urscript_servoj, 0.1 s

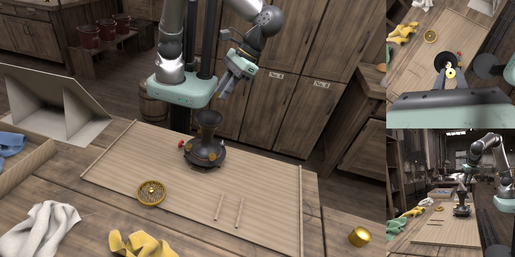R joints -32 24 29 91 -37 82 -56, 407 345 270, 27 -36 -89, -80 -60 0, 24. Torso joints 539. Camera 1011 461 610, -74 -24 -62, -36 93 6
servoj([-0.5660, 0.4251, 0.5109, 1.5910, -0.6383, 1.4225, -0.9807])
rq_move(200)
set_torso([0.539])

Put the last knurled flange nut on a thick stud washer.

servoj([-0.6174, 0.4887, 0.5102, 1.5223, -0.6577, 1.4500, -0.9446])
rq_move(254)
